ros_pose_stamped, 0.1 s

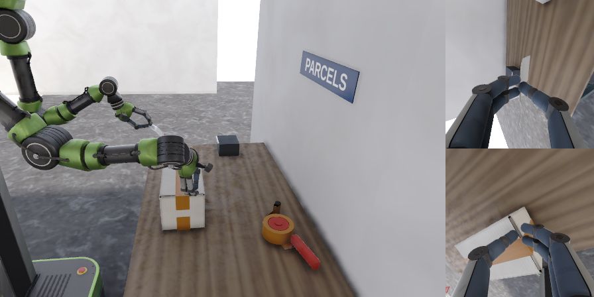R 732 -222 186, 16 21 -96, -39 -88 -26, 4, tips 0 -11 145, 12 10 146, -12 10 146. L 539 257 239, 85 1 -53, -53 0 -85, 0, tips 0 6 144, 12 -7 146, -12 -6 146. Base. Camera 709 -1076 744, 12 89 -43, 99 -12 3
right_pose: {position: {x: 0.7317, y: -0.2222, z: 0.1864}, orientation: {x: -0.968, y: 0.211, z: -0.057, w: 0.122}}
right_gripper: {position: 0.0043}
right_thumb: {thumb_x: 0.0000, thumb_y: -0.0111, thumb_z: 0.1454}
right_index: {index_x: 0.0115, index_y: 0.0103, index_z: 0.1464}
right_middle: {middle_x: -0.0115, middle_y: 0.0103, middle_z: 0.1463}
left_pose: {position: {x: 0.5386, y: 0.2573, z: 0.2391}, orientation: {x: -0.620, y: 0.617, z: -0.340, w: 0.346}}
left_gripper: {position: 0.0000}
left_thumb: {thumb_x: 0.0000, thumb_y: 0.0064, thumb_z: 0.1444}
left_index: {index_x: 0.0115, index_y: -0.0071, index_z: 0.1460}
left_middle: {middle_x: -0.0115, middle_y: -0.0059, middle_z: 0.1460}
base: {forward: 0.0000, left: 0.0000, turn_left: 0.000}

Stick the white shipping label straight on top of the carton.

right_pose: {position: {x: 0.7396, y: -0.1905, z: 0.2145}, orientation: {x: -0.983, y: 0.052, z: -0.079, w: 0.159}}
right_gripper: {position: 0.0047}
right_thumb: {thumb_x: 0.0000, thumb_y: -0.0114, thumb_z: 0.1455}
right_index: {index_x: 0.0115, index_y: 0.0101, index_z: 0.1467}
right_middle: {middle_x: -0.0115, middle_y: 0.0110, middle_z: 0.1466}
left_pose: {position: {x: 0.5667, y: 0.1805, z: 0.2441}, orientation: {x: -0.622, y: 0.624, z: -0.333, w: 0.335}}
left_thumb: {thumb_x: 0.0000, thumb_y: -0.0010, thumb_z: 0.1409}
left_index: {index_x: 0.0115, index_y: -0.0014, index_z: 0.1433}
left_middle: {middle_x: -0.0115, middle_y: 0.0018, middle_z: 0.1424}
